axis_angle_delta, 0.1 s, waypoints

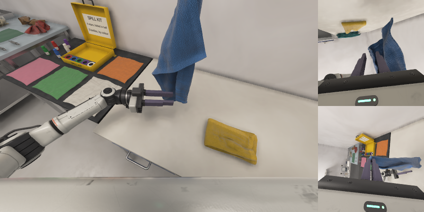R 479 -84 1378, 64 56 -53, -28 -48 -83, 5. L 455 -50 968, -2 -100 -3, 100 -2 0, 36. Base. Head 0 54. Camera 143 0 1350, 58 0 -81, 0 -100 0

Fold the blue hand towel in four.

right position: 0.0 -0.1 0.0; rotation: 0.70 -0.65 0.29 0.2; gripper: 0.0
left position: 0.2 -3.6 -0.2; rotation: 0.62 -0.14 0.77 0.2
base: 0.0 0.0 0.0
head: 0.2 0.0
